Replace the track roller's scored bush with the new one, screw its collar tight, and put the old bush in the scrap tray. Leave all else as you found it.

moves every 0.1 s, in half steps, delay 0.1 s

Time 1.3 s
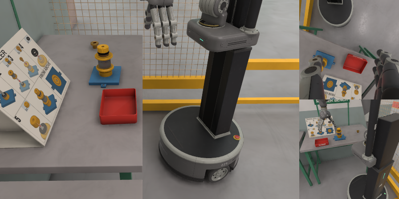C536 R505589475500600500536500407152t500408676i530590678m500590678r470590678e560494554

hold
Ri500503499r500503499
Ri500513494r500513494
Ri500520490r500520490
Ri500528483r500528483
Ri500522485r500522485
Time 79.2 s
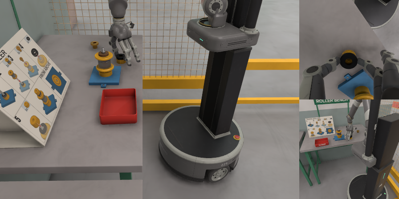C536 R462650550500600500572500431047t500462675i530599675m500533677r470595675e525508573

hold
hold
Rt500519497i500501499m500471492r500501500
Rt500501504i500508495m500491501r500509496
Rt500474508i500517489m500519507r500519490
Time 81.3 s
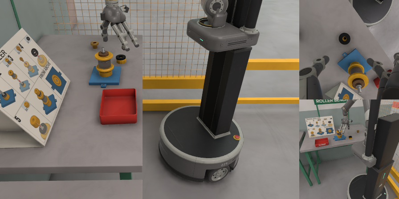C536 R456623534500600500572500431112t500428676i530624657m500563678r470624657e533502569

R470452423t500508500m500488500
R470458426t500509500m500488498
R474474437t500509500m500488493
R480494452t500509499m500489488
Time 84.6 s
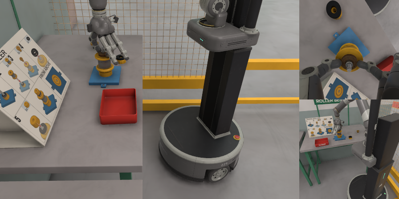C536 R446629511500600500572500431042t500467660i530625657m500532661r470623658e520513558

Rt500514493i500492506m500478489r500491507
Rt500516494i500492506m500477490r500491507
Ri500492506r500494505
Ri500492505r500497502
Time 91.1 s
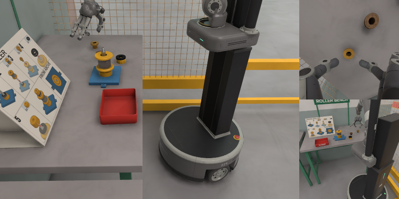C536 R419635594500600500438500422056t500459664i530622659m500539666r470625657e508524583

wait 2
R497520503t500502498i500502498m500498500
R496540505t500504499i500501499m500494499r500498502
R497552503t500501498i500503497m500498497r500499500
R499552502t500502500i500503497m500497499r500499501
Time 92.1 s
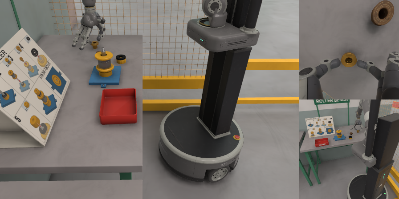C536 R419650595500600500438500422043t500464661i530618663m500531663r470621660e503531584

Ri500505496
R500504500t500499499
R500500500i500505496
Ri500505496
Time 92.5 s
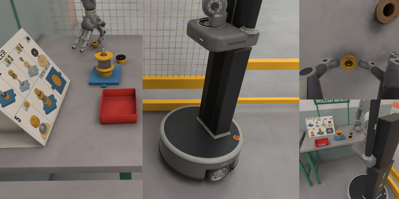C536 R418653595500600500438500422050t500462660i530620661m500535662r470625657e502532584

Rt500505498i500503497m500496498
Rt500512498m500488498
Rt500512498
Rt500498500m500502500
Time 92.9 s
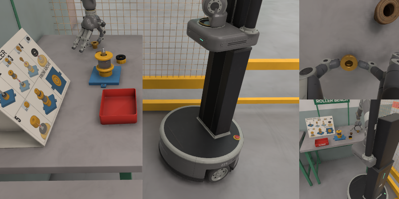C536 R418653595500600500438500422044t500465660i530622659m500533661r470625657e502532584

Rt500501498i500501499m500493496r500498502
Rt500507496i500498502m500483492r500494505
Rt500513494i500494505m500477489r500491507
Rt500513495i500492506m500480491r500492507
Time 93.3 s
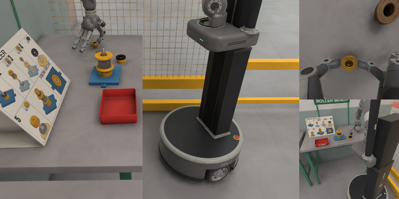C536 R418653595500600500438500422043t500465659i530620661m500531660r470623659e502532584

Rt500517492i500492506m500476489r500492506
Ri500494504r500492506
Rt500517493i500498502r500492505
Rr500492505
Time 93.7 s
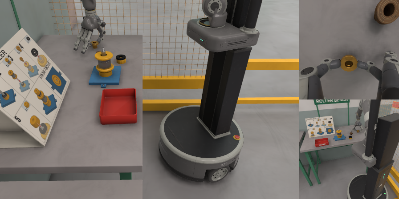C536 R418653595500600500438500422041t500467658i530608670m500530660r470612667e502532584

Ri500501499r500492505
Ri500499500r500492504
Ri500497502r500494503
Ri500495503r500496502
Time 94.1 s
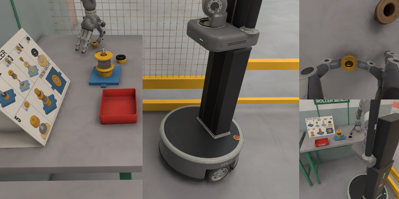C536 R418653595500600500438500422041t500467658i530607670m500530660r470603673e502532584

Ri500495503r500495502
Ri500498501
Ri500498501
R500486500
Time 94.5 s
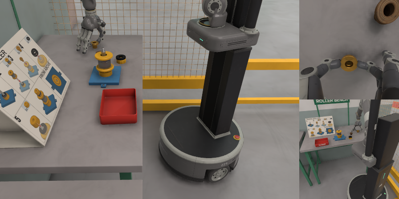C536 R418653595500600500438500422041t500467658i530603673m500530660r470596676e502532584

R501464498
R505442488
R510426469i500498501r500499500
R516422449
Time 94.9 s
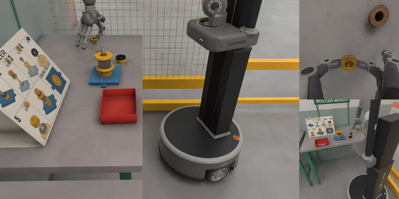C536 R419644593499600500438499422041t500467658i530602674m500531660r470595676e505528583

R523428428501500498500
R527436416
R530444410
R531450406
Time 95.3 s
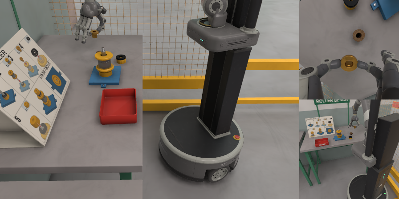C536 R424629577499600500438500422040t500467658i530600674m500531660r470594676e513518576

R532454405
R530458403
R532462402
R532466402
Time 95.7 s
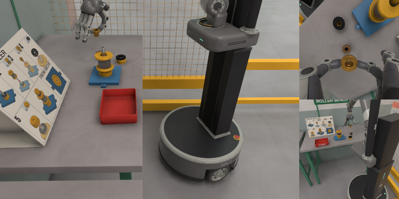C536 R431619556499600500438500422040t500467658i530600674m500531660r470594676e521511568

R533466400
R533468400
R533470400
R532476402
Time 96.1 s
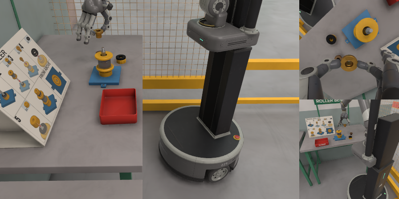C536 R439612534500600500438500422040t500467658i530600674m500531660r470594676e527507560

R530480403
R527488416
R521500437
R512508463
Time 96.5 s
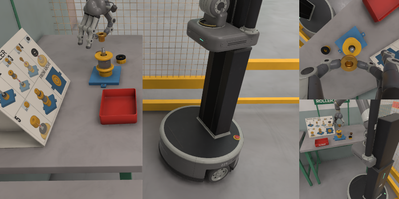C536 R445609514500600501438500422040t500467658i530600674m500531660r470594676e530507553

hold
hold
hold
hold
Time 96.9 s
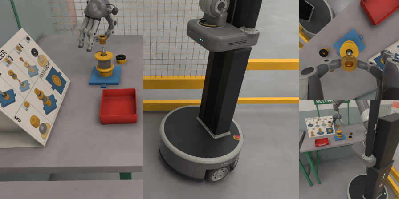C536 R446610511500600500438500422040t500467658i530600674m500531660r470594676e530507552

hold
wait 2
R500516500
R499534502
R499542502
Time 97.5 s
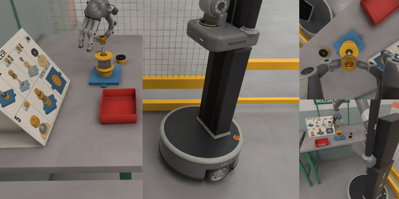C536 R446612511500600500438500422040t500467658i530600674m500531660r470594676e529507552

R498540499
R500538500
R502538501
R502536501
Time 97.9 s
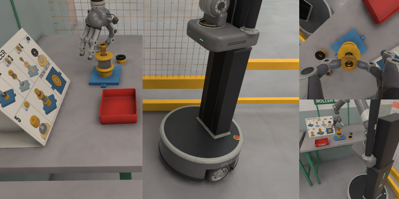C536 R446621511500600500438500422040t500467658i530600674m500531660r470594676e526510550

R500532500
R500524500
R500516500
R500508500
